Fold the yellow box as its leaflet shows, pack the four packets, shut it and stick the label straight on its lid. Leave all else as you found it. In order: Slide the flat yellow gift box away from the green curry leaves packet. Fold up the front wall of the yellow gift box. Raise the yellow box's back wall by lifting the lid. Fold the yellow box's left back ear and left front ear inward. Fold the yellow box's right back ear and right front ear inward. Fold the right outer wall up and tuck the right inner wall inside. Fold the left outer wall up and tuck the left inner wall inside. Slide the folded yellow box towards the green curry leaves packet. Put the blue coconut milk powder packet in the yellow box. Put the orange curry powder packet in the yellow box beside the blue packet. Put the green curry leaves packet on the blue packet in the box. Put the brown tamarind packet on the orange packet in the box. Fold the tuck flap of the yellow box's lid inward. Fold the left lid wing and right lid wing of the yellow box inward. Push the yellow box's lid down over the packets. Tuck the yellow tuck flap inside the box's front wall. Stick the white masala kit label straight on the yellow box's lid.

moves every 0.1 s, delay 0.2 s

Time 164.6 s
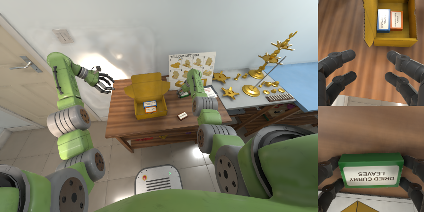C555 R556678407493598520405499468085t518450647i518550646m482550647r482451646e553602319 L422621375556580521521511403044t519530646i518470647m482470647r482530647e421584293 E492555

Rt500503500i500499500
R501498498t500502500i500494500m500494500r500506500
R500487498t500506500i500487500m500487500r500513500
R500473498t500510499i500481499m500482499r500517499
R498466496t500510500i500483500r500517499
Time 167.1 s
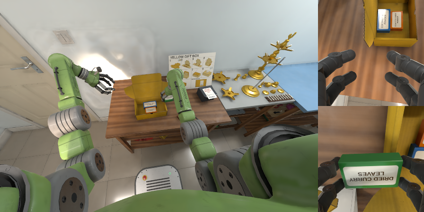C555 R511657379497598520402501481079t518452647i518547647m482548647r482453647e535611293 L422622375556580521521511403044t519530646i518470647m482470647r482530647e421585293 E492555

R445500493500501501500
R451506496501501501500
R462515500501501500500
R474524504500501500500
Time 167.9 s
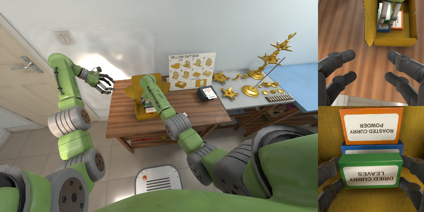C555 R482669379497598520401500484079t518452647i518547647m482548647r482453647e520609298 L422622375556580521521511403044t519530646i518470647m482470647r482530647e421585293 E492555

hold
R502501499
hold
hold
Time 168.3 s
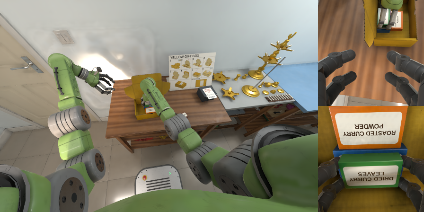C555 R481673380496598520401500484079t518452647i518547647m482548647r482453647e520610299 L422622375556580521521511403044t519530646i518470647m482470647r482530647e421585293 E492555

R502500499t500505500i500492500m500493500r500509500
R502499499t500499500i500500501m500500501r500500501
R501498499i500501500m500501500r500499500
R501495499t500499500i500501500m500501500r500499500
R501482499t500498500i500502500m500502500r500498500
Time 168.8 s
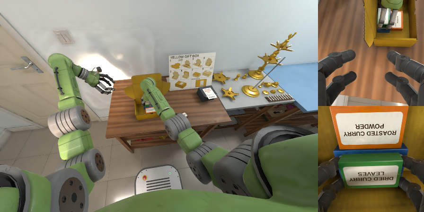C555 R482673380497598520401500484083t518451647i518549647m482550647r482451647e520610298 L422622375556580521521511403044t519530646i518470647m482470647r482530647e421585293 E492555

R501468499t500497500i500502500m500502500r500498500
R500461499t500492500i500508500m500508500r500492500
R505463499t500489500i500511500m500511500r500489500
R526477500500499500500
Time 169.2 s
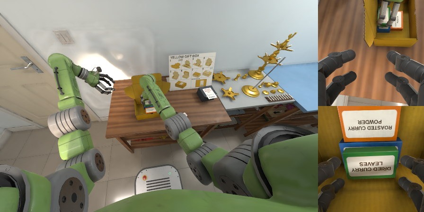C555 R482662380496598521401500484090t518446647i518553647m482553647r482448647e520607298 L422622375556580521521511403044t519530646i518470647m482470647r482530647e421585293 E492555

R548492500500497500500
R559500500500495500500
R561501500500495500500e527512493
R561501500499496500500e525510495
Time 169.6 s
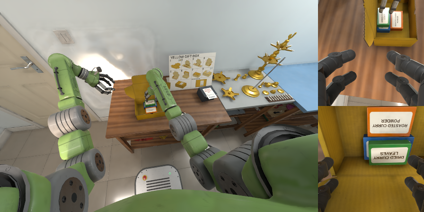C555 R501656380495598521402500478107t518438647i518561647m482561647r482439647e529608295 L422622375556580521521511403044t519530646i518470647m482470647r482530647e421585293 E492555

R559500499499496499500e524508495
R557500497500495499500e522506494
R554502494500495500500e521507492
R548505485500494500500e519509486
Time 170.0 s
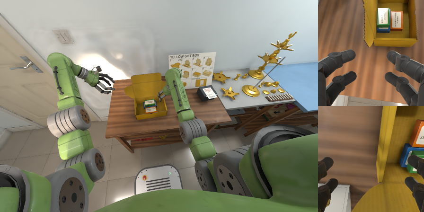C555 R523656379494598520404500473107t518438647i518561647m482562647r482439647e539611292 L422621375556580521521511403044t519530646i518470647m482470647r482530647e421585293 E492555

R542507475500493499500e516512477
R534509463500492499500e512514467
R527511455500491500500e509515460
R524514449499490499500e506515456
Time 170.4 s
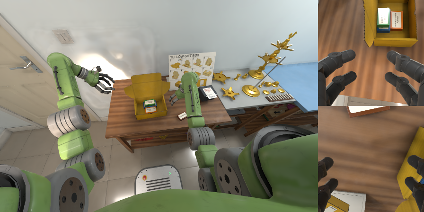C555 R540659369492598520407500463107t518438647i518561647m482562647r482439647e546616282 L422621375556580521521511403044t519530646i518470647m482470647r482530647e421585293 E492555

R520514451499490499500e504513457
R512509468499493500500e502507473
R504503488e500502492
Re500500501
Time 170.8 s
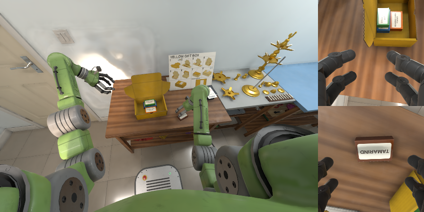C555 R548663352490598519413500451107t518438647i518561647m482562647r482439647e548621265 L422621375556580521521511403044t519530646i518470647m482470647r482530647e421585294 E492555

hold
hold
hold
R497516500t500506500i500496500m500496500r500504500
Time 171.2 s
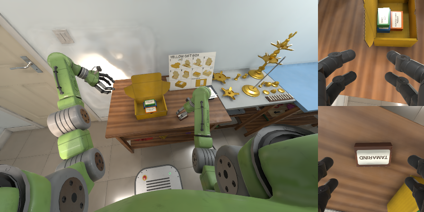C555 R549664351490598518413500451107t518438647i518561647m482562647r482439647e548621265 L422621375556580521521511403044t519530646i518470647m482470647r482530647e421585293 E492555

R494533501
R495537502i500496500r500504500
R498530502t500502500i500496500m500496500r500504500
R500518500i500496500r500504500
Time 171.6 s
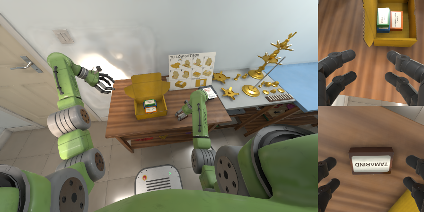C555 R547674352490598518413500451098t518443647i518558647m482558647r482442647e548625265 L422621375556580521521511403044t519530646i518470647m482470647r482530647e421585293 E492555

Rt500502500i500496500m500496500r500504500
Rt500503500i500495500m500496500r500504500
Rt500503500i500495500m500496500r500504500
Rt500503500i500494500m500496500r500504500
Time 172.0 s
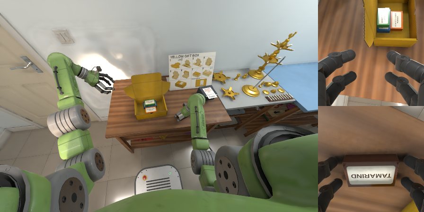C555 R547679352489598518413500451092t518446647i518554646m482552647r482448647e548626264 L422621375556580521521511403044t519530646i518470647m482470647r482530647e421585293 E492555

Rt500503500m500496500r500504500
Rt500504500i500494501m500496500r500505500
Rt500504500i500494501m500496500r500505500
Rt500504500m500496500r500505500
Rt500503500m500496500r500505500
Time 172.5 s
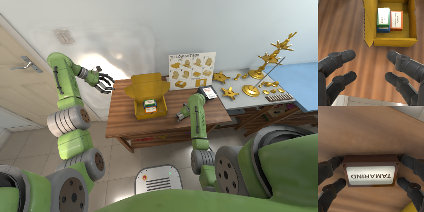C555 R547679352489598518413499451085t518450647i518551646m482547647r482454647e548626264 L422621375556580521521511403044t519530646i518470647m482470647r482530647e421585293 E492555

Rt500503500i500495500m500496500r500505500
Rt500503500m500496500r500500499
Rt500504500i500495500m500501500r500499500
Ri500494500m500501500
Rt500504500
Rt500505500i500494501
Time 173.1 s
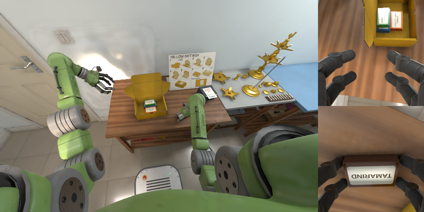C555 R547679352489598518413499451077t518455647i518548646m482546647r482455647e548626264 L422621375556580521521511403044t519530646i518470647m482470647r482530647e421585293 E492555

Ri500494501
Rt500499500
Rt500502500i500495500m500496500r500504500
Rt500507499i500489499m500490499r500511499
Rt500512499i500483499m500484499r500516499
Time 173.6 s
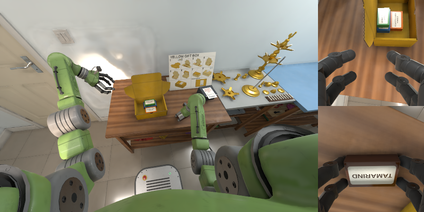C555 R547679352489598518413499451071t518459646i518545646m482544647r482458647e548626264 L422621375556580521521511403044t519530646i518470647m482470647r482530647e421585293 E492555

R500498500t500512499i500483499m500484499
R500487500
R500474500r500514498
R500468502501501500500
R498469508500503500500
R495474520500505500500
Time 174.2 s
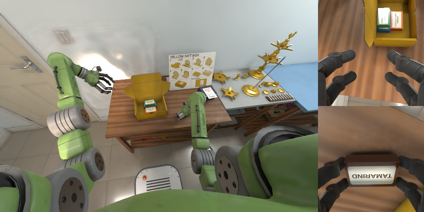C555 R546672352490598518413500451070t518459647i518544646m482544647r482458647e548623265 L422621375556580521521511403044t519530646i518470647m482470647r482530647e421585293 E492555

R492479532500507500500
R491483540500509500500
R490484544500510500500
R489484545500511500500
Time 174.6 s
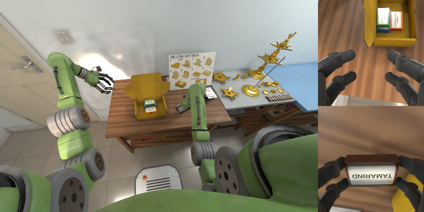C555 R544662363491598519409500459070t518459647i518544646m482544647r482458647e547618278 L422621375556580521521511403044t519530646i518470647m482470647r482530647e421585294 E492555

R490484541501510500500
R493489525501506500500
R498495508
hold
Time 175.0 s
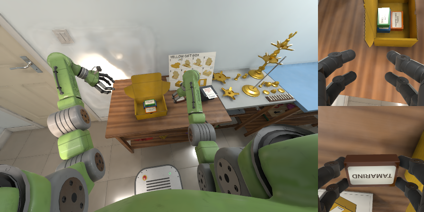C555 R540656381494598519404500472070t518459647i518544646m482544647r482458647e545610293 L422621375556580521521511403044t519530646i518470647m482470647r482530647e421585293 E492555

hold
R478500491501502500500
R454500484501503500500
R443500481500503500500
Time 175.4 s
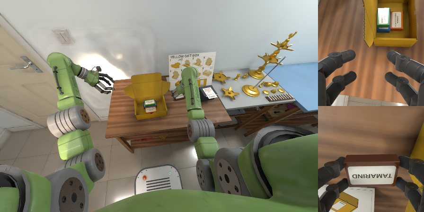C555 R536655380494598520403500474070t518459647i518544646m482544647r482458647e544611292 L422621375556580521521511403044t519530646i518470647m482470647r482530647e420585293 E492555

R443499481500503500500
R444499480500503500500
R445499480500503501500
R447500481500503501500
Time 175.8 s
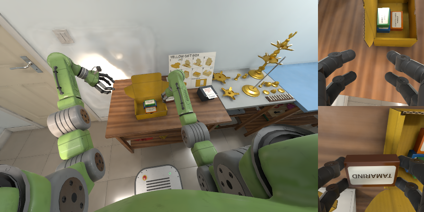C555 R512655373496598521402501478070t518459647i518544646m482544647r482458647e536611287 L422621375556580521521511403044t519530646i518470647m482470647r482530647e421585293 E492555

R450503482500502501500
R458511485500502501500
R469520490
R481528494
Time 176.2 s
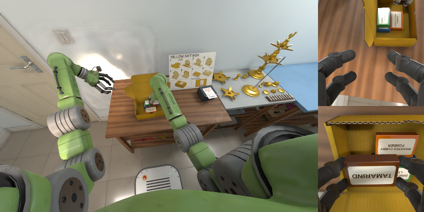C555 R492657367497598521402501482070t518459647i518544646m482544647r482458647e528611285 L422621375556580521521511403044t519530646i518470647m482470647r482530647e421585293 E492555

R490532496
R497527498
R500518499
R501508499
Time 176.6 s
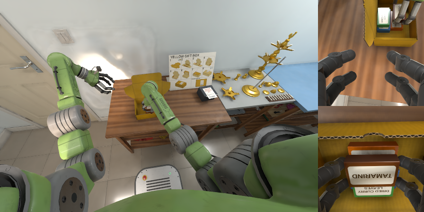C555 R485669364497598520401500483070t518459647i518544646m482544647r482458647e526615285 L422621375556580521521511403044t519530646i518470647m482470647r482530647e421585293 E492555

hold
hold
Re498504503
hold
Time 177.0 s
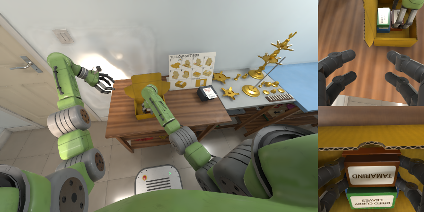C555 R484672365496598521402500483070t518459647i518544646m482544647r482458647e526615285 L422621375556580521521511403044t519530646i518470647m482470647r482530647e421585293 E492555

hold
Rt500508499i500488499m500489499r500511499
R501499499t500503500i500496500m500496500r500504500
R501498499t500499500i500501500m500501500r500499500
R501495500t500499500i500501500m500501500r500499500
R504482504t500498500i500502500m500502500r500498500
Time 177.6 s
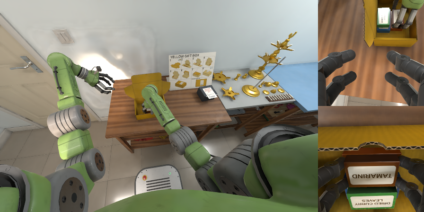C555 R485672365496598521402500483071t518458647i518545646m482545647r482458647e526616285 L422621375556580521521511403044t519530646i518470647m482470647r482530647e421585293 E492555

R508468509t500498500i500502500m500502500r500498500
R510461512t500494500i500505500m500505500r500494500
R509464512t500489500i500510500m500510500r500489500
R506477507t500489500i500509500m500510500r500489500
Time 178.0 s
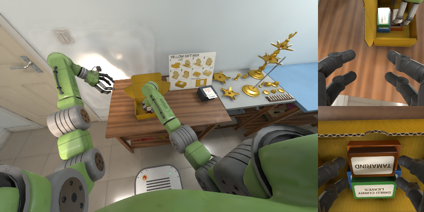C555 R487663367496598521402500483076t518455647i518547646m482547647r482455647e526611287 L422621375556580521521511403044t519530646i518470647m482470647r482530647e421585293 E492555

Ri500505500m500506500
R501499499
hold
R502498499499503500500t500508500i500497500m500498500r500502500
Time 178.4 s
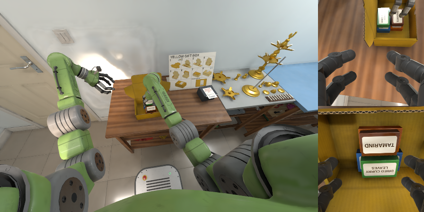C555 R488656370496598521402500483097t518444647i518556647m482557647r482444647e526609289 L422621375556580521521511403044t519530646i518470647m482470647r482530647e421585293 E492555

R509493502496515505500t500513500i500492500m500493500r500508500
R516487504494528509500t500512500i500488500m500489500r500511500
R519483505492534511500i500488500m500489500r500511500
R520483504492535512500i500488500m500489500r500511500e511487509
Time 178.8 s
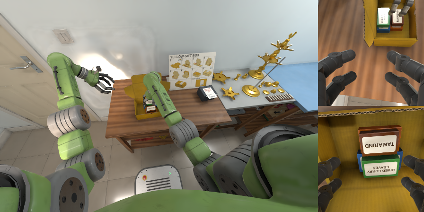C555 R492653371494598517400493504078t518455647i518549647m482550647r482450647e528606291 L422621375556580521521511403044t519530646i518470647m482470647r482530647e421585293 E492555

R520483505492535512500t500502500i500488500m500489500r500512500e512490509
R520484504492535512500t500504500i500495500m500489500r500510500
R520483504491535512500t500507500i500495500m500495500r500505500
R520484503491535512500t500505500m500496500r500503500
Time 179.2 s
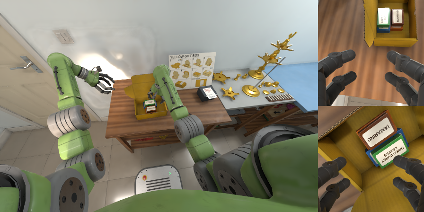C555 R499647373484598511418480554061t518459647i518536647m482537647r482464647e533602294 L422622375556580521521511403044t519530646i518470647m482470647r482530647e421585293 E492555

R519483504492536512500t500505500
R519484504492535511500i500496499m500495499r500504499
R520484504491535511500t500507499i500489498m500488498r500512498
R520484503491535512500t500501500i500500501m500500499r500500499e513496498
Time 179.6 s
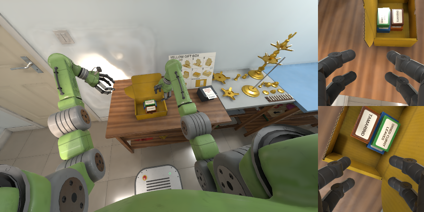C555 R506641375473596511455478586053t518465647i518534647m482534647r482466647e538596293 L422622375556580521521511403044t519530646i518470647m482470647r482530647e421585293 E492555

R519484503492535512500i500503501m500504501r500497501
R518483504492534512500t500498500m500506501
R516482506492529512500
R513480509494521513500r500499500
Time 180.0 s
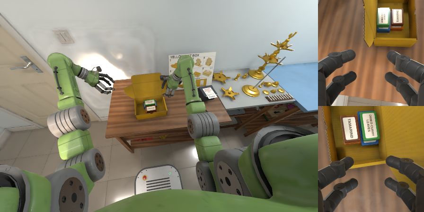C555 R514632377462591516514488598049t518467647i518532647m482532647r482468647e544593291 L422621375556580521521511403044t519530646i518470647m482470647r482530647e421585293 E492555

R507478514496509515500
R502475518498499517500
R497472523501487519500
R492470526504479521500
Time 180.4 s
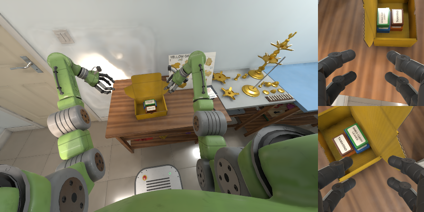C555 R517623383446582517532501595050t518467646i518533647m482533647r482467647e548588297 L422621375556580521521511403044t519530646i518470647m482470647r482530647e421585293 E492555

R491472525505477520500
R492475522506479517500
R492478518506481514500
R495485510504489509500
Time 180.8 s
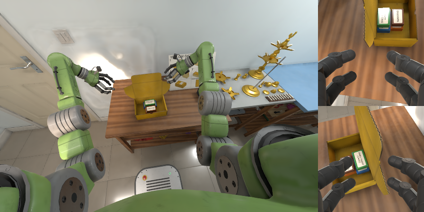C555 R513611393422563500500500600050t518467646i518533647m482533647r482467647e554576316 L422621375556580521521511403044t519530646i518470647m482470647r482530647e421585292 E492555

Re502520513
R500499497500500500500
hold
hold
